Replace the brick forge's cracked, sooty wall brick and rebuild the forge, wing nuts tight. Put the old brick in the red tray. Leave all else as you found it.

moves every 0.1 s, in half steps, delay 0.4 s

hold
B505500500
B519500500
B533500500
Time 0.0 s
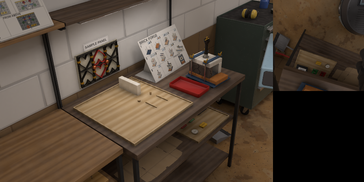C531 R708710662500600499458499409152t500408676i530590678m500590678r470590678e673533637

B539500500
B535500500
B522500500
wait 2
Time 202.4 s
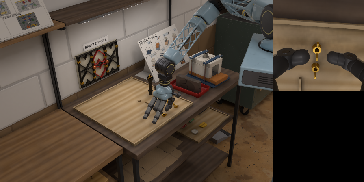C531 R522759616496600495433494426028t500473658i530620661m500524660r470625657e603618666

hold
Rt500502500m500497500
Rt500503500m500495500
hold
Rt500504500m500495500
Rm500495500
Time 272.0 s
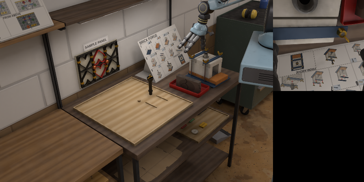C531 R584717740478598499425482436152t500413678i530624657m500591678r470625657e672601664

R520500475t500496497e530492488
R513500470e523492492
R504500468
R497500470t500501500
R489500472t500503502
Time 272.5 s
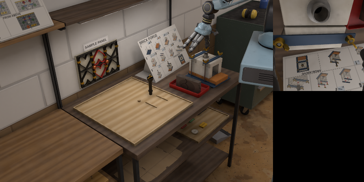C531 R591717740478597499426483435152t500406676i530624657m500591678r470625657e677600662

R479500475t500505503
R476500479t500506503
R483500487t500507504
R493500495t500507503
Rt500506503
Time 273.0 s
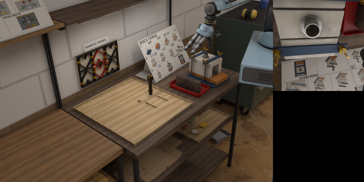C531 R592717732478598500425483436152t500402673i530624657m500591678r470625657e681597661

Rt500506502
Rt500504502
hold
R497498502
R483498503
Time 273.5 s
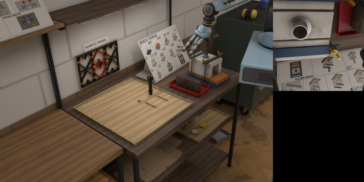C531 R589718729478598499425483436152t500407676i530624657m500591678r470625657e680595661

R472500507t500501500e482512508
R470500517t500499500
R475500526t500498499
R485500530
R495500531t500498499
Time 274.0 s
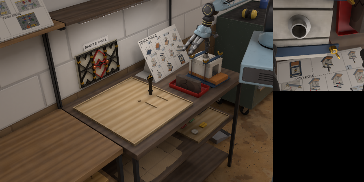C531 R588717730478598499425483436152t500410677i530624657m500591678r470625657e679595662

R503500530t500497498
R511500528t500496498
R517500522t500495498
R521500516
R527500510t500494497e514508497
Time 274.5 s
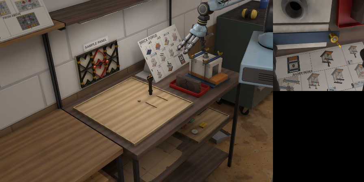C531 R582718736478598499425482436152t500410677i530624657m500591678r470625657e672599664

R529500502
R530500492t500495497
R529500481
R523500475
R516500472
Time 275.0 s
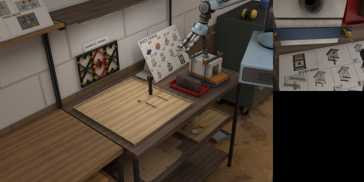C531 R586718741478597499426482436152t500409677i530624657m500591678r470625657e673602664

R506500471t500500501
R498500469t500502502
R489500469t500504503e510492494
R482500473t500507503e502498499
R474500478t500508503e496496500
